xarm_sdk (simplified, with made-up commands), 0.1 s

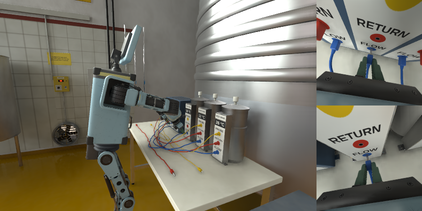R 577 10 68, 57 0 -82, -1 -100 0, 15. L 576 329 68, 56 1 -83, 2 -100 0, 15. Base. Camera -92 -1095 546, 35 92 -18, 93 -36 1
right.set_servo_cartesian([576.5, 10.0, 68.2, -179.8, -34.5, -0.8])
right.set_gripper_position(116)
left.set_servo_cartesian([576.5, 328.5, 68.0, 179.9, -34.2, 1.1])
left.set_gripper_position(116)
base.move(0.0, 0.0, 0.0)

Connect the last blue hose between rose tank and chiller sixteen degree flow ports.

right.set_servo_cartesian([582.2, 10.0, 68.2, -179.8, -34.7, -0.8])
right.set_gripper_position(0)
left.set_servo_cartesian([582.1, 328.5, 68.0, 180.0, -34.4, 1.1])
left.set_gripper_position(0)
base.move(-0.1, 0.0, 0.0)
